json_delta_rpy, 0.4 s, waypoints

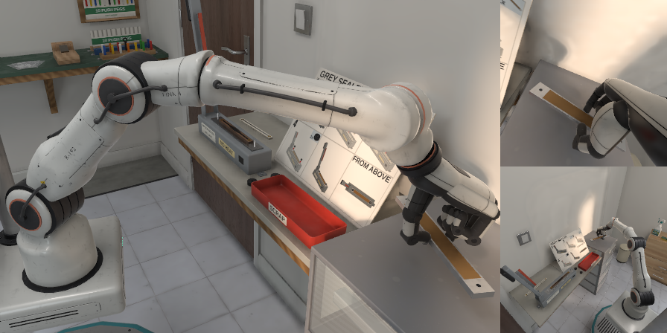R 742 -358 115, 0 2 -100, 99 -17 0, 15, tips 24 42 154, 24 92 156, 9 65 89, -14 61 80, -31 59 72. Base. Camera 255 -848 592, 25 85 -47, 96 -28 0

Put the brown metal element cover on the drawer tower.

{"arm": {"position": {"x": -0.1, "y": 1.5, "z": -37.5}, "rotation": {"roll": -0.5, "pitch": -0.4, "yaw": 0.0}, "grip": 0.00, "thumb": {"thumb_x": 1.0, "thumb_y": 8.8, "thumb_z": -3.0}, "index": {"index_x": 1.0, "index_y": -8.0, "index_z": -3.1}, "middle": {"middle_x": 0.0, "middle_y": 0.0, "middle_z": -0.1}, "ring": {"ring_x": -0.2, "ring_y": 0.4, "ring_z": -0.3}, "little": {"little_x": 0.6, "little_y": 0.0, "little_z": 0.0}}}
